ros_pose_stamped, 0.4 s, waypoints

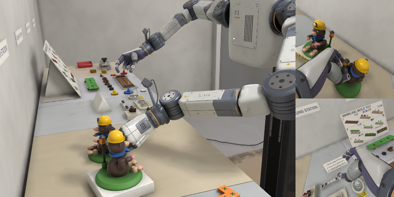R 515 -389 155, 49 59 -64, 77 -64 0, 54, tips 15 12 124, 24 81 125, 7 82 125, -10 40 66, -22 39 60. L 691 165 65, 65 -53 -55, -63 -77 0, 9, tips 17 -30 106, 18 -65 107, 6 -43 74, -10 -40 66, -21 -39 59. Base. Camera 813 1015 470, -27 -91 -31, -96 29 -4
right_pose: {position: {x: 0.5150, y: -0.3893, z: 0.1550}, orientation: {x: -0.820, y: -0.386, z: -0.383, w: 0.180}}
right_gripper: {position: 0.0545}
right_thumb: {thumb_x: 0.0148, thumb_y: 0.0119, thumb_z: 0.1244}
right_index: {index_x: 0.0241, index_y: 0.0810, index_z: 0.1252}
right_middle: {middle_x: 0.0066, middle_y: 0.0816, middle_z: 0.1251}
right_ring: {ring_x: -0.0102, ring_y: 0.0401, ring_z: 0.0658}
right_little: {little_x: -0.0217, little_y: 0.0391, little_z: 0.0595}
left_pose: {position: {x: 0.6915, y: 0.1646, z: 0.0653}, orientation: {x: 0.829, y: -0.295, z: 0.447, w: 0.161}}
left_gripper: {position: 0.0095}
left_thumb: {thumb_x: 0.0174, thumb_y: -0.0296, thumb_z: 0.1063}
left_index: {index_x: 0.0177, index_y: -0.0647, index_z: 0.1074}
left_middle: {middle_x: 0.0061, middle_y: -0.0434, middle_z: 0.0739}
left_ring: {ring_x: -0.0096, ring_y: -0.0402, ring_z: 0.0658}
left_little: {little_x: -0.0211, little_y: -0.0394, little_z: 0.0593}
base: {forward: 0.0000, left: 0.0000, turn_left: 0.000}

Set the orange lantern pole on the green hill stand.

right_thumb: {thumb_x: 0.0150, thumb_y: 0.0112, thumb_z: 0.1244}
right_index: {index_x: 0.0242, index_y: 0.0808, index_z: 0.1252}
right_middle: {middle_x: 0.0066, middle_y: 0.0815, middle_z: 0.1251}
right_ring: {ring_x: -0.0102, ring_y: 0.0401, ring_z: 0.0654}
right_little: {little_x: -0.0214, little_y: 0.0391, little_z: 0.0596}
left_pose: {position: {x: 0.6571, y: 0.1930, z: 0.0787}, orientation: {x: 0.832, y: -0.297, z: 0.441, w: 0.157}}
left_gripper: {position: 0.0101}
left_index: {index_x: 0.0183, index_y: -0.0649, index_z: 0.1072}
left_middle: {middle_x: 0.0060, middle_y: -0.0437, middle_z: 0.0737}
left_ring: {ring_x: -0.0096, ring_y: -0.0402, ring_z: 0.0660}
left_little: {little_x: -0.0208, little_y: -0.0393, little_z: 0.0592}
base: {forward: 0.0000, left: 0.0001, turn_left: 0.000}
